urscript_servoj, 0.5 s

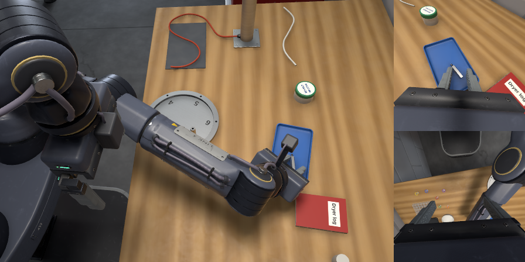R joints -26 27 14 69 -22 98 38, 443 -50 1136, 0 0 -100, 0 100 0, 110. L joints -19 86 4 21 -72 73 -93, 765 101 869, 47 57 -67, 77 -64 0, 31. Torso joints 462. Camera 625 -235 1547, -12 52 -85, 99 11 -7
servoj([-0.4544, 0.4705, 0.2383, 1.1996, -0.3812, 1.7032, 0.6713]) # right
rq_move(0) # right
servoj([-0.3363, 1.5067, 0.0676, 0.3697, -1.2578, 1.2720, -1.6159]) # left
rq_move(182) # left
set_torso([0.462])

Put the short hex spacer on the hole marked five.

servoj([-0.4543, 0.4721, 0.2381, 1.1972, -0.3814, 1.7043, 0.6705]) # right
servoj([-0.3354, 1.5207, 0.0678, 0.3492, -1.2561, 1.2733, -1.6238]) # left
rq_move(254) # left
